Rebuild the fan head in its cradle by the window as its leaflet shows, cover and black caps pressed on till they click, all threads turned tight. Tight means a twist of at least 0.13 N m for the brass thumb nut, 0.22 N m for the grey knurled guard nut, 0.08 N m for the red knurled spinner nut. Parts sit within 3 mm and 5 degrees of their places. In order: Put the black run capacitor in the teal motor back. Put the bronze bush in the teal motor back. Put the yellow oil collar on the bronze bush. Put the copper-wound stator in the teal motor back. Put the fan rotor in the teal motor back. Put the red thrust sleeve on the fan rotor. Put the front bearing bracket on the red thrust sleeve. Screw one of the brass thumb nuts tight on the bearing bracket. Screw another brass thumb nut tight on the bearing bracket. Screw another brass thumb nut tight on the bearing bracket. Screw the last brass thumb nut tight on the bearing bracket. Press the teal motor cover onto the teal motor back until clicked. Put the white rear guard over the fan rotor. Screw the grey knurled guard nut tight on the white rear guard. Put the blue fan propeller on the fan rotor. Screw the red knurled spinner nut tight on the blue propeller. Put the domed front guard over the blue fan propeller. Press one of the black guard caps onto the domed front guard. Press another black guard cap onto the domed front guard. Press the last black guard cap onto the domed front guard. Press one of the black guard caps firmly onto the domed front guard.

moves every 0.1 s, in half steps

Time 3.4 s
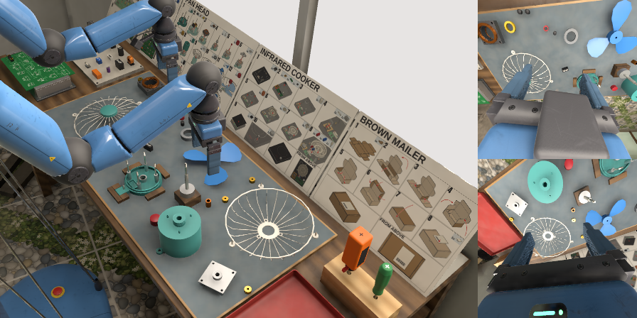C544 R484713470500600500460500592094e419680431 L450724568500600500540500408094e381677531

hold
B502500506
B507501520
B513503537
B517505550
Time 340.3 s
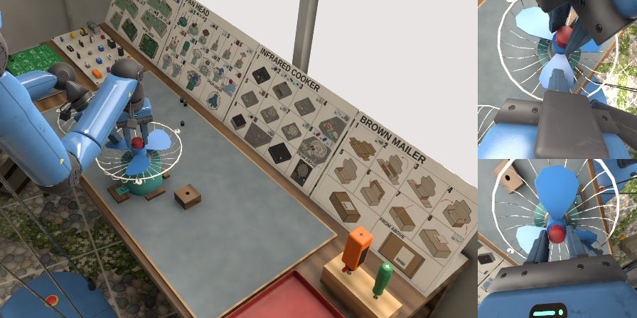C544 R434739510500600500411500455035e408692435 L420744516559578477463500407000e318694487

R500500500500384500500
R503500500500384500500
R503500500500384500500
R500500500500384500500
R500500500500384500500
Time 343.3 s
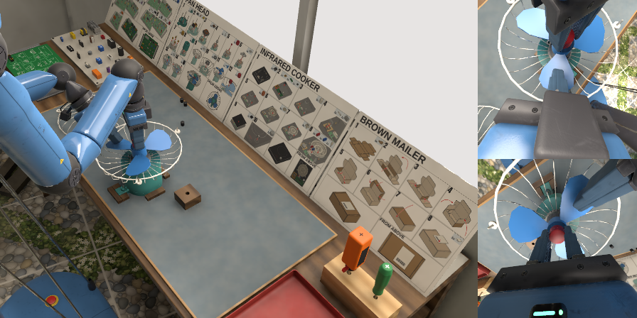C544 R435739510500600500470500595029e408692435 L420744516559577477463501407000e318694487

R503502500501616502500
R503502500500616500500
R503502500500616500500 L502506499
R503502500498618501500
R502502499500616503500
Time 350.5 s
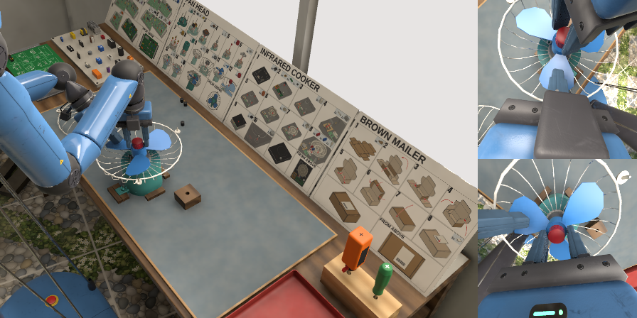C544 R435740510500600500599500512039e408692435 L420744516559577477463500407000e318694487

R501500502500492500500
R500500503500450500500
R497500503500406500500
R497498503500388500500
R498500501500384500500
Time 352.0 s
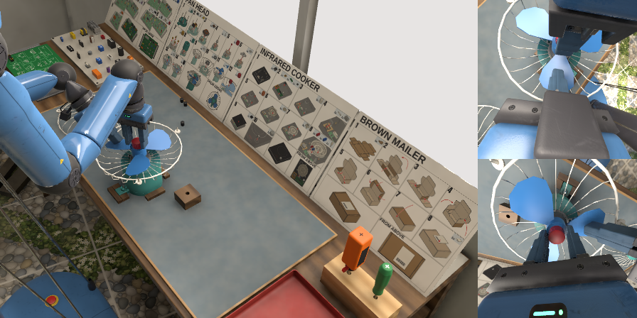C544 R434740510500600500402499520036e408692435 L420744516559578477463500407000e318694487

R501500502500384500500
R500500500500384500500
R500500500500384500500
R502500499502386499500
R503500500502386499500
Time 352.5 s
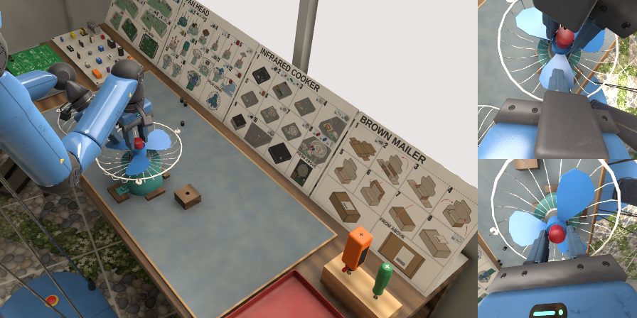C544 R434739510500600500439500421036e408692435 L420744516559578477463500407000e318694487

R500500500500384500500
R500500500500384500500
R501502502500384500500
R501500502500384500500
R500500500500392500500
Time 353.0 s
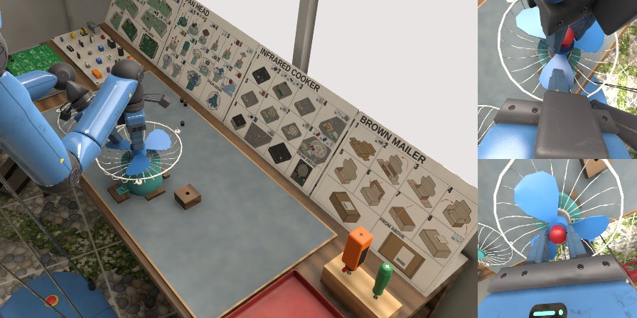C544 R434740510500600500544500410036e408692436 L420744516559578477463500407000e318694487

R502500499500434500500
R502500499500478500500
hold
hold
R501500502500500500464
L502506499
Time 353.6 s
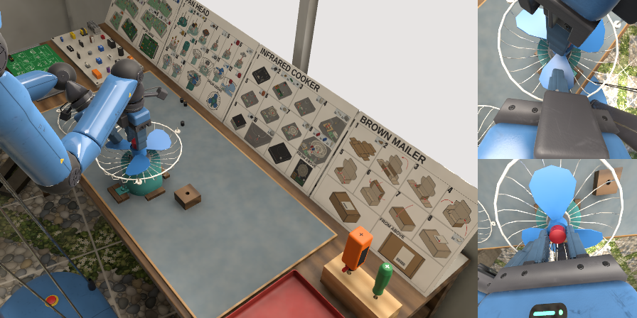C544 R434740510500600500568500427036e408692436 L420744516559578477463501407000e318694487

hold
hold
hold
hold
R500500500500508500500
R503500500500550500500
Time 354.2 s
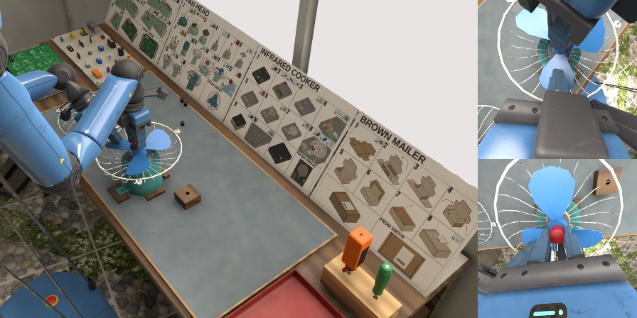C544 R434739510500600500567500425029e408692436 L420744516559578477463501407000e318694487

R504502499500594500500
R506502498500612500500
R504502499500616500500
R504502499498618501500
R503502497498618501500
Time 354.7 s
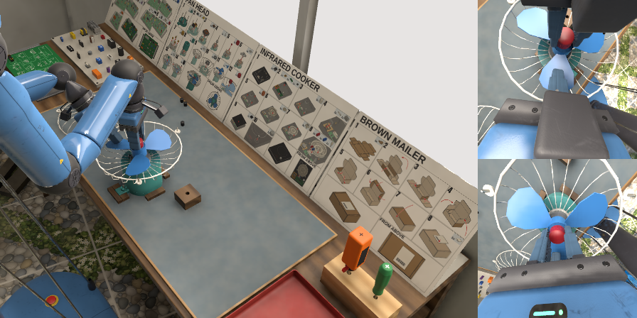C544 R434740510500600501473501404029e408692435 L420744516559577477463501407000e318694487

R503502497498618501500
R504502499497618500500
R504502499497618500500
R503500497498618501500
R503500497498618501500 L499508496500500503500
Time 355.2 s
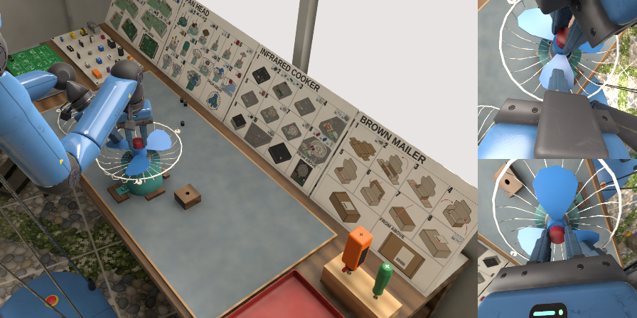C544 R435740510501600501402501482029e408693435 L420744516559577477463501407000e318694488

R503500497500616503500
R503500500500608503500 L500506497
R503500500500598503500
R503500500500594503500
R503500500501594502500
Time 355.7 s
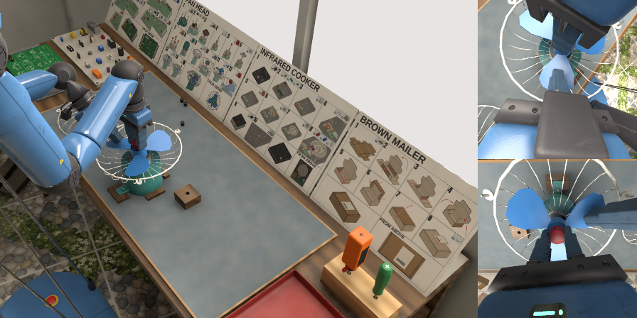C544 R434740510500600500430500572029e408692435 L420743517559577478463501407000e318694488

R504500502500594500500
R504500502500592500500
R504500502500594500500
R503500500500594500500
R503500500500594500500
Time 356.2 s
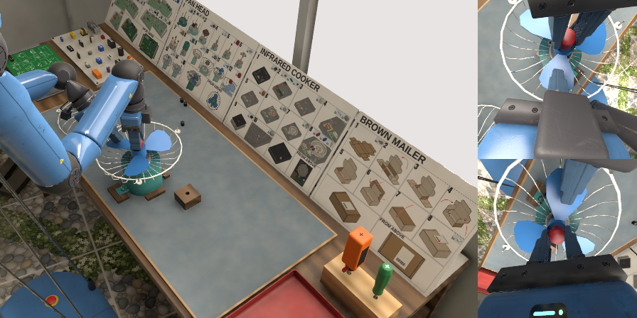C544 R434740510500600500510500599028e408692435 L420743517559578478463501407000e318694488

R503500500500594500500
R503500500500594500500
R503500500500586500500
R503500500500554500500
R503500500500520500500
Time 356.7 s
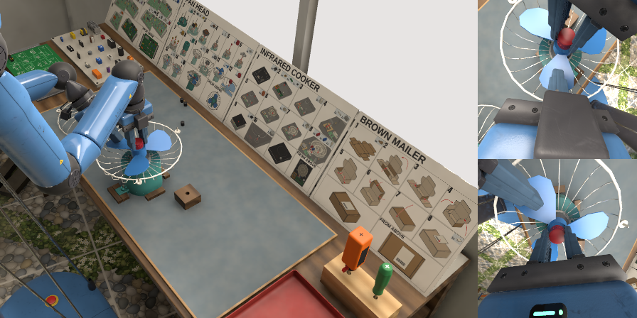C544 R434740510500600501575500566028e408693435 L420744517559578478463501407000e318694488

hold
L499506496
R503500500497502500510
R503500500497502500508
hold
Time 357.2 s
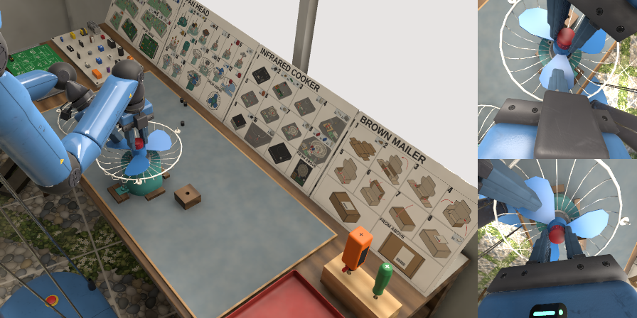C544 R435740510500600500576500565036e408692435 L420744516559578478463501407000e318694488

hold
R502496499
R502476499
R503456497 L500500497
R510458490 L502476499
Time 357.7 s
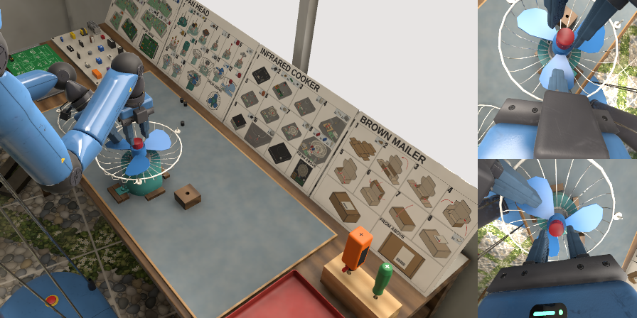C544 R435733509500600500577500564036e408692436 L420743516558578477463500407000e318694487

R520470474500504500500 L502446499
R538484449500510500500 L501430502
R554494426500516500500 L497432505500502500540
R560500416500520500500 L488456517501506504540
R565500415500522500500 L478484536503512507540
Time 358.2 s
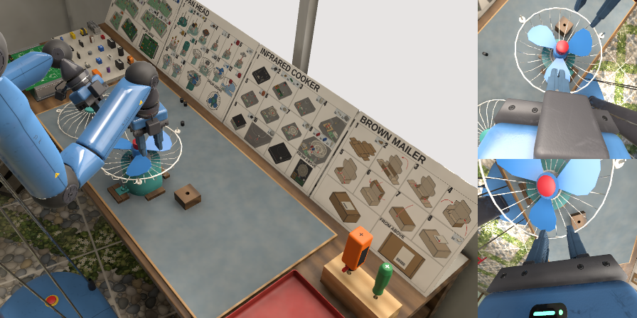C544 R448730492500600501585500553036e408694427 L418728519556579476460500408009e320694488

R566500416499522498500 L465508562507520515540
R565500417497522500500 L453524582509528521540
R563502416497522500500 L447534591513534523540
R565500415499520498500 L446538592516534523529
R566500413499520498500 L447542591516534523500
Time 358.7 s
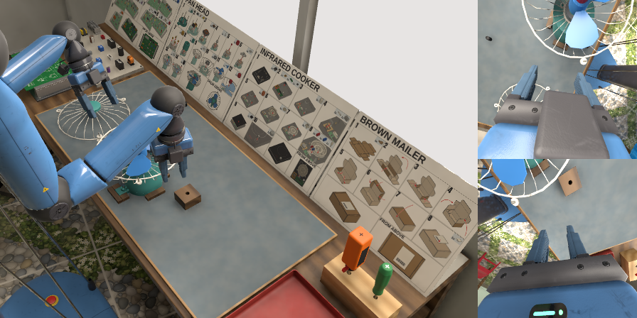C544 R466730468500600500594500535036e407695419 L405736542533590473436500423074e332696497

R566500413499522498500 L448546588518534522500
R565500415499522498500 L448550588521534519500
R565500415497522500500 L449550590521534519500
R565500417497520500500 L449550593522532518500
R561500423499518498500 L450550591524532517500
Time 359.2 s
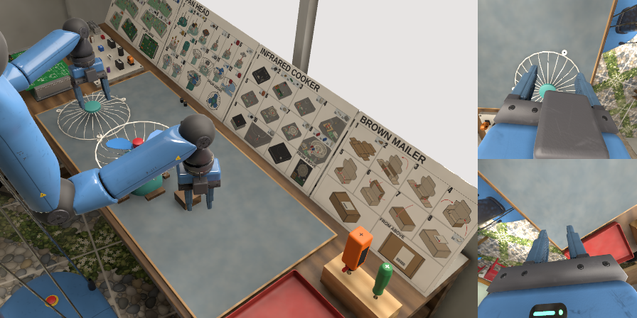C544 R483730445499600500599501515036e411695417 L391749567510598484415500447074e341694509

R546500440499514498500 L450548588524534514500
R531498459499510498500 L455544585524532511500
R515498480499506498500 L465534564520524509500
L477522542515516506500
R500500500 L489512522
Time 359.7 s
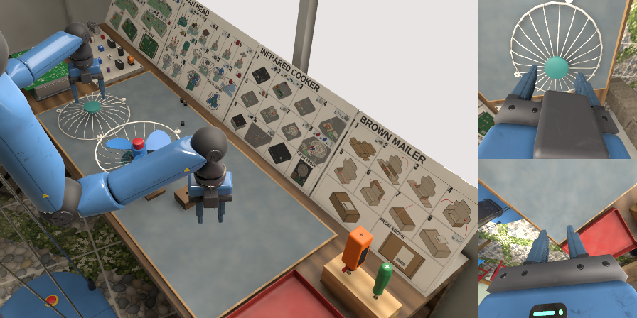C544 R489730437500600500600500509036e415694417 L382758584500600499406499467074e343693515

L496504508503502500500
hold
hold
hold
hold
